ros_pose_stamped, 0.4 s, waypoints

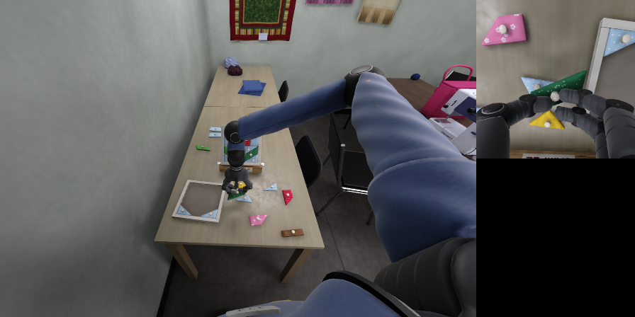R 656 -185 66, -1 -1 -100, 36 93 -1, 5, tips 0 -16 159, 15 14 160, -15 10 159. Base. Head -17 43. Camera 136 -31 817, 69 -21 -69, -30 -96 0
pose: {position: {x: 0.6559, y: -0.1848, z: 0.0662}, orientation: {x: -0.183, y: -0.983, z: 0.004, w: 0.003}}
gripper: {position: 0.0053}
thumb: {thumb_x: 0.0000, thumb_y: -0.0159, thumb_z: 0.1586}
index: {index_x: 0.0152, index_y: 0.0142, index_z: 0.1599}
middle: {middle_x: -0.0152, middle_y: 0.0097, middle_z: 0.1594}
base: {forward: 0.0000, left: 0.0000, turn_left: 0.000}
head: {pan: -0.301, tilt: 0.757}

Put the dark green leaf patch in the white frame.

pose: {position: {x: 0.6452, y: -0.0762, z: 0.0662}, orientation: {x: -0.172, y: -0.985, z: 0.002, w: 0.002}}
gripper: {position: 0.0030}
thumb: {thumb_x: 0.0000, thumb_y: -0.0144, thumb_z: 0.1580}
index: {index_x: 0.0152, index_y: 0.0121, index_z: 0.1592}
middle: {middle_x: -0.0152, middle_y: 0.0098, middle_z: 0.1594}
base: {forward: 0.0001, left: 0.0000, turn_left: 0.000}
